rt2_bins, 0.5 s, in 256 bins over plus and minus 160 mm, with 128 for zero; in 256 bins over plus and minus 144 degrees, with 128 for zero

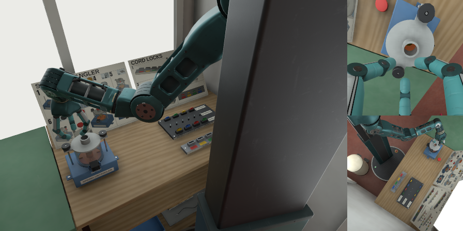R 321 445 209, 0 -1 -100, -98 -20 0, 36, tips 0 -26 152, 23 13 152, -23 13 152. Base. Camera -381 247 759, 78 -18 -60, -23 -97 0

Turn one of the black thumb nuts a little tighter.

0 119 154 110 128 128 143 193 128 128 128 128 128 128 128 128 128 128 128 128
